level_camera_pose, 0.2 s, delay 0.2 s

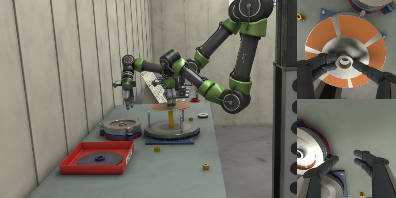R -130 408 1818, -1 100 -4, 13 4 99, 36, tips 0 -28 146, 12 26 147, -12 26 147. L 83 375 1615, 1 100 -5, -13 5 99, 30, tips 0 21 128, 12 -26 131, -12 -27 131. Base. Camera 519, -1 20 98, 100 6 0
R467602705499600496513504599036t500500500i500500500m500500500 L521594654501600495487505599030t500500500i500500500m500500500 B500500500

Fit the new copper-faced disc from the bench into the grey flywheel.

R467602705499600496513504599037i500501500m500501500 L521595654500600494487506599015t500482491i500519489m500521488
